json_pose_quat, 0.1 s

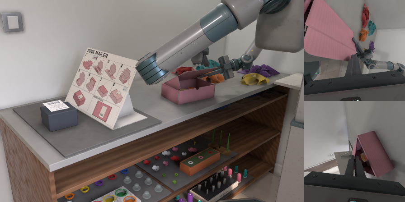R 485 -190 955, 70 66 -28, -48 13 -87, 6. L 418 -101 1043, 7 -79 -60, 24 -57 78, 0. Base. Camera -246 1227 1381, 57 -74 -35, -79 -61 2
{"right": {"position": [0.485, -0.190, 0.955], "rotation": [0.588, -0.649, 0.470, -0.111], "gripper": 0.006}, "left": {"position": [0.418, -0.101, 1.043], "rotation": [0.444, 0.887, 0.125, -0.026], "gripper": 0.000}, "base": [0.000, 0.000, 0.000]}

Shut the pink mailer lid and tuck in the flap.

{"right": {"position": [0.485, -0.190, 0.953], "rotation": [0.585, -0.651, 0.471, -0.108], "gripper": 0.000}, "left": {"position": [0.400, -0.101, 1.003], "rotation": [0.445, 0.886, 0.126, -0.025]}}
